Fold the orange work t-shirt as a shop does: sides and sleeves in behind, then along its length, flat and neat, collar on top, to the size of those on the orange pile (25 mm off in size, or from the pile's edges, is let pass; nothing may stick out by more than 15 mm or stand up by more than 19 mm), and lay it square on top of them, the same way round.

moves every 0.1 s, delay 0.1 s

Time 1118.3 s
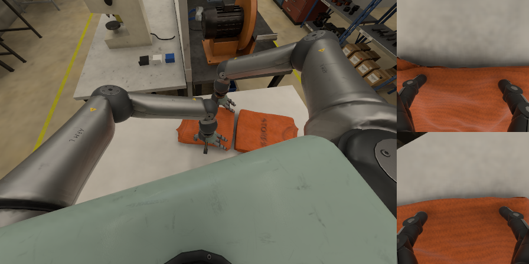C564 R533672380505598518598499478110t500436645i523603629m500563646r477602629e580556337 L512672320503600508402501522110t500564645i523397629m500437647r477398629e444570305

R474498504 L477498502e481494501
R479506502 L481506502
R488512500 L489513500t500500501
R497516499 L497516499
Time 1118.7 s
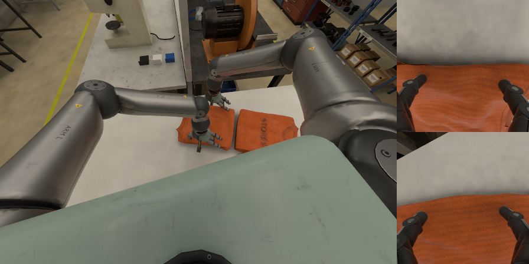C564 R524671382506598518598498478110t500435644i523603629m500563646r477602629e573557339 L504671321503600508402502522110t500565644i523397629m500437647r477398629e437567305

R501517498 L500517498
R500511499 L501511499
R499505499 L499506499
Rt500500501m500500501
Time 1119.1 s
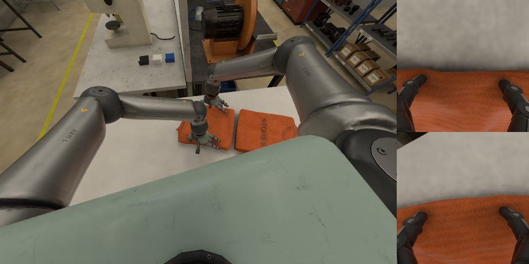C564 R523678382506598518598499478110t500435644i523603629m500563646r477602629e569561339 L503678321503600508402501522110t500565645i523397629m500437647r477398629e437571304

R499498499 L498498499
R500488499e501491501 L499488499
R499479499 L499479499
R494478499 L495479499
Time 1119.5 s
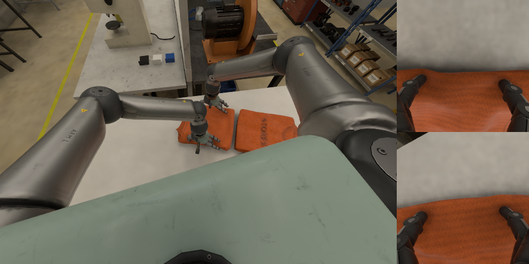C564 R523675382505598518598499478110t500435645i523603629m500563647r477602629e571558339 L503675321503600508402501522110t500565645i523397629m500437647r477398629e436569305

R488484500 L490485500
R479491502 L482492502
R474498502 L477498503
R479506501 L481506502
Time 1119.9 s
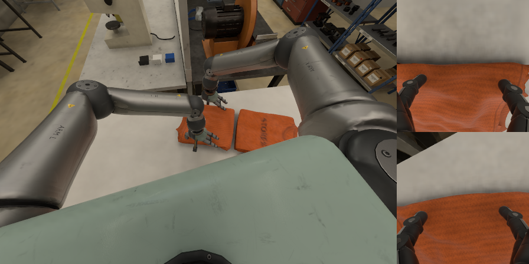C563 R518670383505598519598499478110t500435645i523603629m500563647r477602629e567556340 L499670322503600508402501522110t500565645i523397629m500437647r477398629e432566305

R488512500 L489513500
R496516500 L497517499
R500517499 L500517499
R501511499 L500511499
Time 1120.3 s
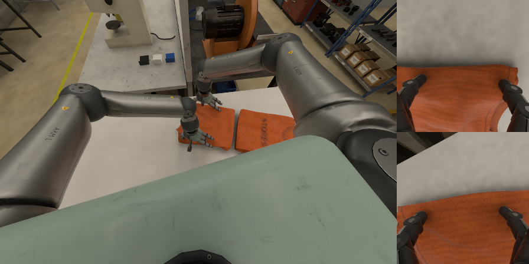C564 R513676383506598518598498478110t500435645i523603629m500563647r477602629e560561340 L494676323503600508402502522110t500565645i523397629m500437647r477398629e429570304

R500506498 L500505499
hold
Rt500500499m500500499 L499501499
hold
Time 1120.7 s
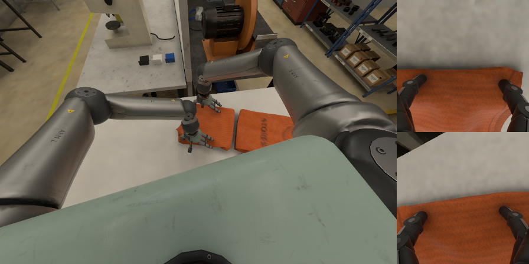C563 R512678383505598518598499478110t500435645i523603629m500563647r477602629e560562340 L494678323503600508402501522110t500565645i523397629m500437647r477398629e429571304

Lt500500499
hold
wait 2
R499493499t500504501m500495501 L499494498t500496500m500504500
R499486499t500508501m500491501 L499487498t500493501m500507500e497490502
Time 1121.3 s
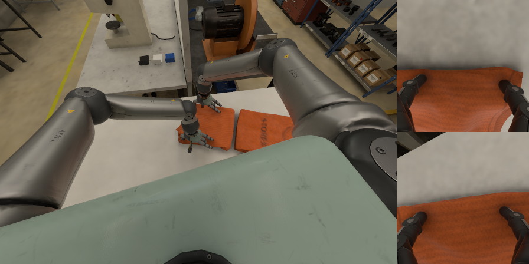C563 R512678383505598518598499478111t500435644i523603629m500563646r477602629e560562340 L494678323503600508402501522110t500565644i523397629m500437647r477398629e429571304

R499482499t500511501m500488501 L499484499t500490501m500510500
R498482498t500510500m500488500 L498483499t500489500m500511500
R497483499t500507500m500489500 L497485499t500492500m500511500
R494485500500500499500t500505500m500489500 L496486500500500499500t500494500m500511500
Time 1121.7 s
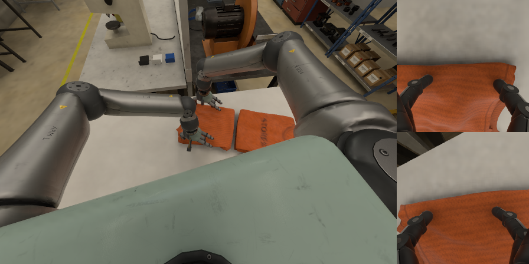C564 R512671383505598519598499478087t500445645i523603629m500550647r477602629e561558340 L494672323503600508402501522089t500555645i523397629m500448646r477398629e428567304

R489488500501500498500t500506500m500489500 L492487502501500498500t500494500m500512500
R482489500501500498500t500507500m500495500 L487488504501500498500t500493500m500505500
R477490500501501497500t500509500m500496500 L481490506501500498500t500492500m500505500
R474491500501501497500t500509500m500498500 L479491507501501497500t500491500m500503500
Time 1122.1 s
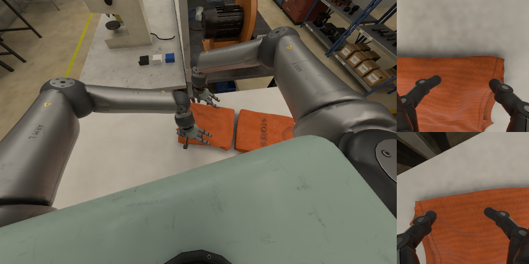C564 R505666384508598520597496478070t500452645i523603629m500540647r477602629e554556340 L488666325506599509402504522071t500548645i523397629m500459647r477398629e419563303

R474494500501500498500t500499500m500496500 L478494507t500501500m500504500
R475496500501500498500t500503499i500496503m500488498r500498501 L478496507501500498500t500497500i500503502m500512499r500503503
R478498500t500499500i500500501m500499500r500500499 L481498507t500501500i500500499m500501500r500499500
R478499501501500499500t500504500r500501499 L482498507501500499500t500496500i500499499m500498500
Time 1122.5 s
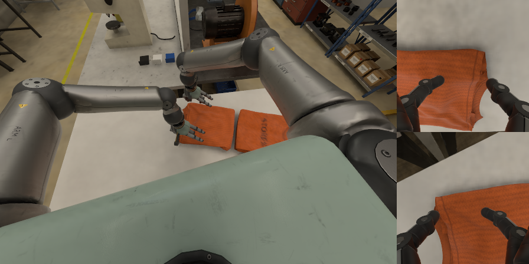C564 R496664385511597520597493477060t500455645i523601630m500533646r477601631e545556340 L481664328509599510403507522061t500545645i523399631m500466646r477398630e412561301

R480499501501500499500t500501500m500503501 L482499506t500495500r500499499
R481499500t500504500m500503500 L483500505501500499500t500499500m500498500e488495495
R481499500501500499500 L484500504t500496499i500502502m500507499r500501500e488495495
R483499500t500503500 L485499504t500498500i500500501m500499500r500498498
